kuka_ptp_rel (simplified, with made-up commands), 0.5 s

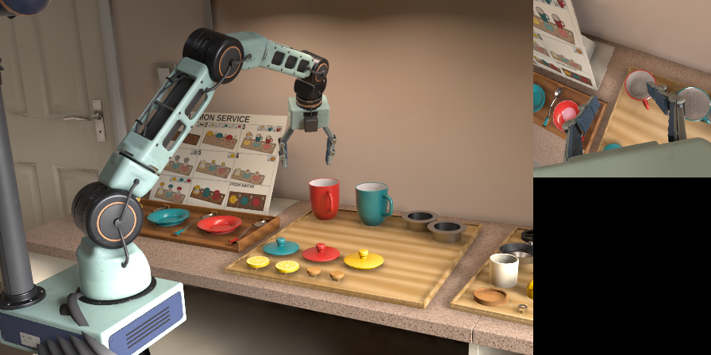R joints 28 39 25 71 4 55 -47, 698 -65 977, 35 26 -90, 58 -82 -1, 103. Torso joints 259. Base. Camera -829 -866 1411, 82 50 -27, 50 -86 -6

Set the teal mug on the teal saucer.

PTP_REL {A1 5.45, A2 11.00, A3 -0.81, A4 -19.55, A5 1.41, A6 8.77, A7 -6.22}
